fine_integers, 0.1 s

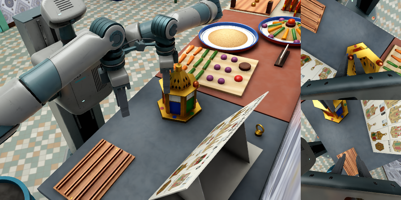R 454 -98 240, 0 0 -100, 88 -47 0, 42. L 435 142 151, 0 -1 -100, -69 73 -1, 23. Base. Camera 939 -449 794, -53 52 -67, 75 66 -8
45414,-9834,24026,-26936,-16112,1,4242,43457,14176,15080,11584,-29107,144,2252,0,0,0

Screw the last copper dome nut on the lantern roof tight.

45383,-9841,24031,-26942,-16115,10,4242,43384,14216,15081,11193,-29274,114,1642,-8,10,1
